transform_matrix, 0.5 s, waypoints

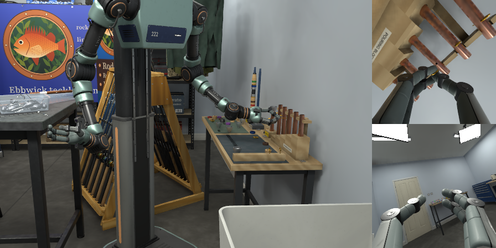R 78 -489 226, 29 -84 45, -86 -44 -27, 31, tips 0 -25 145, 12 23 147, -12 23 147. L 395 523 170, 72 68 -12, -39 54 75, 0, tips 0 4 144, 12 -2 145, -12 -3 145. Base. Camera 1120 -992 496, -65 73 -22, 74 67 1
right matrix: -0.431 -0.855 0.288 0.078 0.309 -0.439 -0.844 -0.489 0.848 -0.275 0.453 0.226; gripper: 0.031; thumb: 0.000 -0.025 0.145; index: 0.012 0.023 0.147; middle: -0.012 0.023 0.147
left matrix: -0.573 -0.390 0.721 0.395 0.491 0.540 0.683 0.523 -0.656 0.746 -0.118 0.170; gripper: 0.000; thumb: 0.000 0.004 0.144; index: 0.012 -0.002 0.145; middle: -0.012 -0.003 0.145
base: 0.000 0.000 0.000

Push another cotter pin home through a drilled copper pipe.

right matrix: -0.432 -0.855 0.287 0.079 0.308 -0.439 -0.844 -0.489 0.848 -0.276 0.453 0.225; thumb: 0.000 -0.024 0.145; index: 0.012 0.024 0.147; middle: -0.012 0.024 0.147
left matrix: -0.574 -0.390 0.720 0.400 0.490 0.540 0.684 0.530 -0.656 0.746 -0.119 0.170; thumb: 0.000 -0.003 0.141; index: 0.012 0.003 0.143; middle: -0.012 0.003 0.143
base: 0.000 0.000 -0.001
